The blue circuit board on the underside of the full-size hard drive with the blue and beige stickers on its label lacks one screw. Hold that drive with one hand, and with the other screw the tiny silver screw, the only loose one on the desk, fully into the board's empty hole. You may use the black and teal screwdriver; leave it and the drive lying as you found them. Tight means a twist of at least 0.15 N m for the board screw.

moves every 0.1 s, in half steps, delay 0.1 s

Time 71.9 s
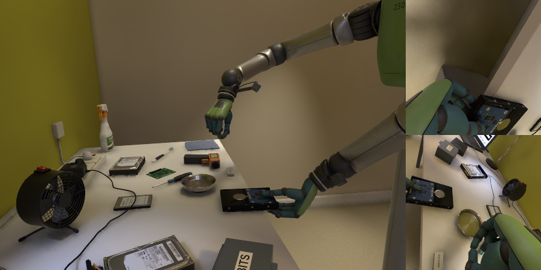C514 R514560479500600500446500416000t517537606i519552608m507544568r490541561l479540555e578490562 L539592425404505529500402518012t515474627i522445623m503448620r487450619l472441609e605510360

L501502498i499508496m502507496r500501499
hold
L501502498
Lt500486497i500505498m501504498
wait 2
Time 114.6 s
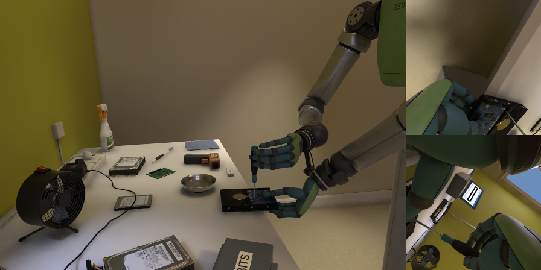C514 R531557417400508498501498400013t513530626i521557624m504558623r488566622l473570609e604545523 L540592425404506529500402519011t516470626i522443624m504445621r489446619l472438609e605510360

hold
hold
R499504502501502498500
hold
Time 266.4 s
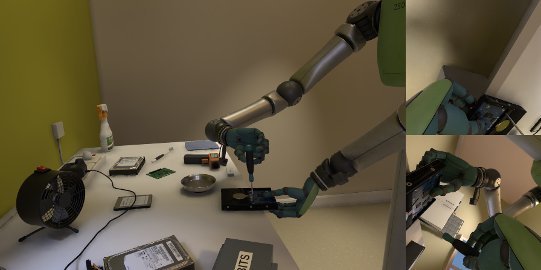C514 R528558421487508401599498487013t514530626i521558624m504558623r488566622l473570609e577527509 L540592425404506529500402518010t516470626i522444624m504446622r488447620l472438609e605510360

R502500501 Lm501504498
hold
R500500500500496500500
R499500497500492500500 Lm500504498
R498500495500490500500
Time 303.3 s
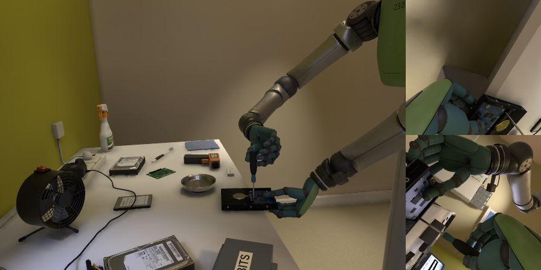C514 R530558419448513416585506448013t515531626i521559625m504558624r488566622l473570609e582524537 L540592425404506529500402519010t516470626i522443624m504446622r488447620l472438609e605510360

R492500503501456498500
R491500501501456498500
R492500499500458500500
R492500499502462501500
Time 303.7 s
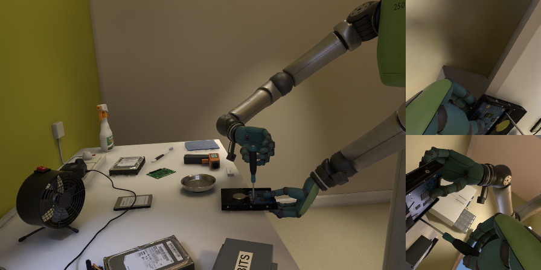C514 R530558419478513403597506478013t514531626i521559625m504558624r488566622l473570609e574520525 L540592425404506529500402519010t516470626i522443624m504446622r488447620l472438609e605510360

R494500500502472501500
R497500497500482500500
hold
hold
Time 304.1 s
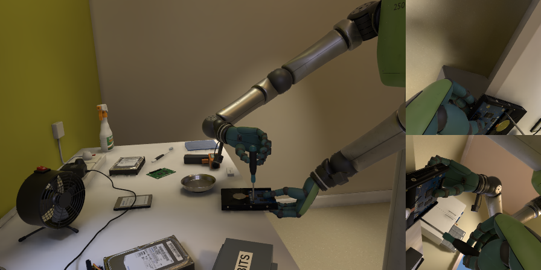C514 R530558419496512401600506497013t515531626i521559625m504558624r488566622l473570609e569516511 L540592425404506529500402519010t516470626i522443624m504446622r488447620l472438609e605510360

hold
R500504500500504500500
R502506501500508500500
R504506502500510500500
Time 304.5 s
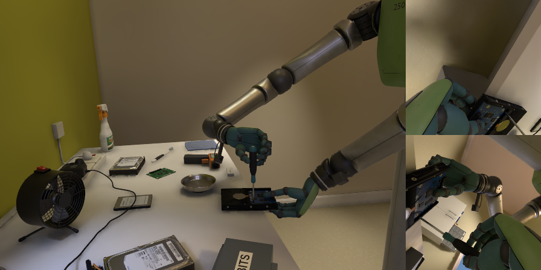C514 R530559419495512401600506495013t514531626i521559625m504558624r488566622l473570609e569516511 L540592425404506529500402519010t516470626i522443624m504446622r488447620l472438609e605510360

R504506502502514501500
R504508502502526501500
R508508501500538500500
R510508502500544500500
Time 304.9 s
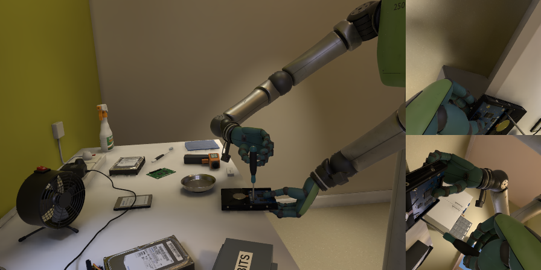C514 R530559419479513403598507480013t514531626i521559625m503558624r488566622l473570609e572518520 L540592425404506529500402519010t516470626i522443624m504446622r488447620l472438609e605510360

R509506499500546500500
R507506499500546500500
R506506496500548500500
R506506496500548500500 Lm500505497
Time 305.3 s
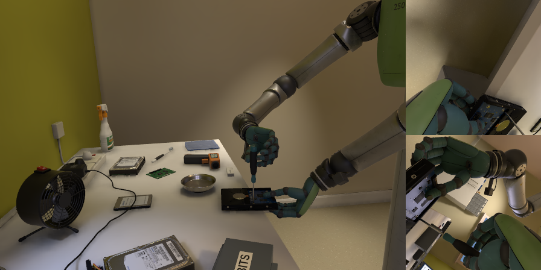C514 R531558419448513415586506449013t514530626i521558624m504558623r488566622l473570609e580523534 L540592425404506529500402519010t516470626i522443624m504446622r488447620l472438609e605510360

R506506496500546500500
R507506494500546500500
R505506493500548500500
R505506493500548500500
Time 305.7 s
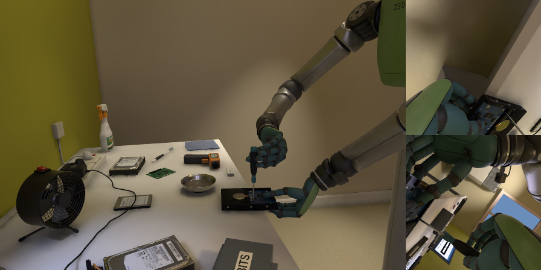C514 R531558418423513437564506423013t513530626i521558624m504558623r488566622l473570609e588528539 L540592425404506529500402519010t516470626i522443624m504446621r488447620l472438609e605510360

R506506492500546500500
R508506490500546500500
R506506492500546500500
R503504493500546500500
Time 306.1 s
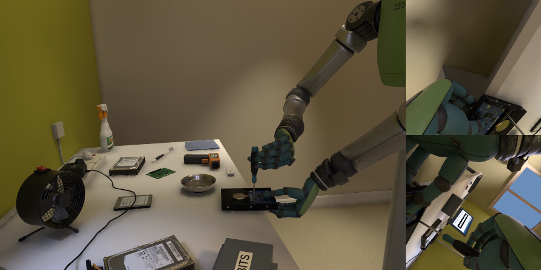C514 R531558417407513467534506406013t513530626i521558624m504558623r488566622l473570609e595536535 L540592425404506529500402519010t516470626i522443624m504446621r488447620l472438609e605510360

R502504494502544501500
R502504494502534501500
R502504496500522500500
R498504499
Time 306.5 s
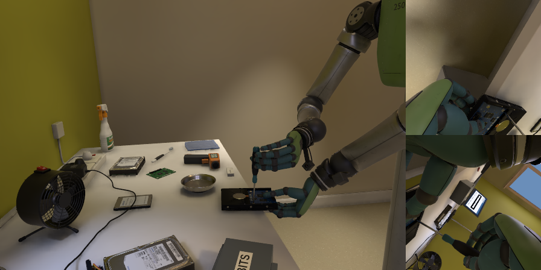C514 R532558417401512493508506401013t513530626i521558624m504558623r488566622l473570609e603544524 L540592425404506529500402519010t516470626i522443624m504446621r488447620l472438609e605510360

Lt499478494
R498502504501490498500
R500500506501480498500
R499500508500480500500
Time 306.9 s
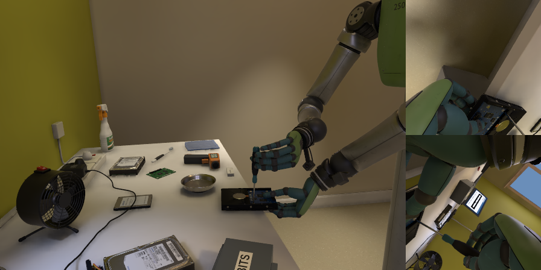C514 R531558417401513490511506401013t513530626i521558624m504558623r488566622l473570609e604545524 L540592425404506529500402519010t516470626i522443624m504446621r488447620l472438609e605510360

R498500506500482500500 Lm501504498
R498500506500476500500
R495500507500466500500
R494500508500460500500 Lt499478493
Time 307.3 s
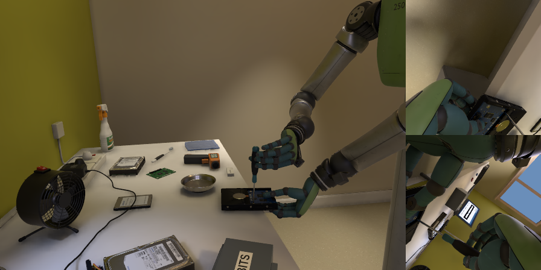C514 R532558418405513472529506404013t514530626i521558624m504558623r488566622l473570609e599540531 L540592425404506529500402518010t516470626i522443624m504446621r488447620l472438609e605510360

R494500508501458498500
R494498508501458498500
R492498510500458500500 Lm500505497
R492500508500456500500
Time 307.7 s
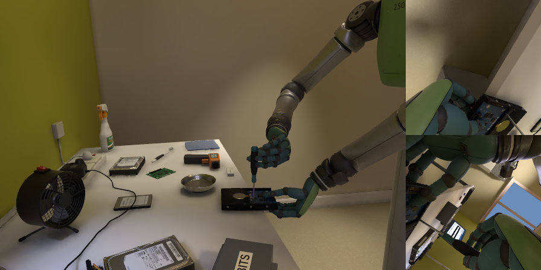C514 R531558418418513444557506418013t514531626i521559625m504558624r488566622l473570609e590530539 L540592425404506529500402518010t516470626i522443624m505446621r488447620l472438609e605510360

R492500508500456500500
R493500506501458498500 Lm500505498
R493500506501456498500
R491500505500456500500
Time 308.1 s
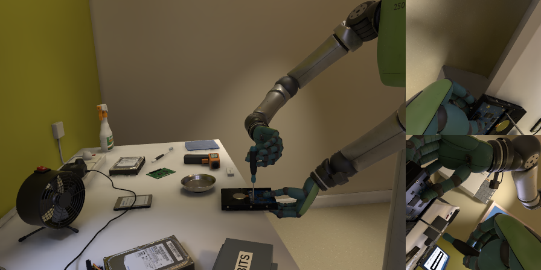C514 R531558419441513420581506441013t514531626i521559625m504558624r488566622l473570609e583524538 L540592425404506529500402519010t516470626i522443624m504446621r488447620l472438609e605510360

R492500503500458500500
R493500501500458500500
R493500501500456500500
R491502501501458498500
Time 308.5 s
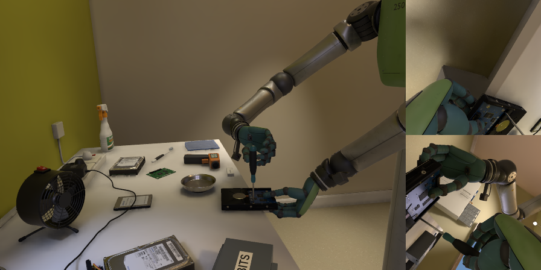C514 R530558419470512405595506470013t514531626i521559625m504558624r488566622l473570609e575520529 L540592425404506529500402519010t516470626i522443624m504446622r488447620l472438609e605510360

R492500499500462500500
R494500498502472501500
R496500498502482501500
Li499509496
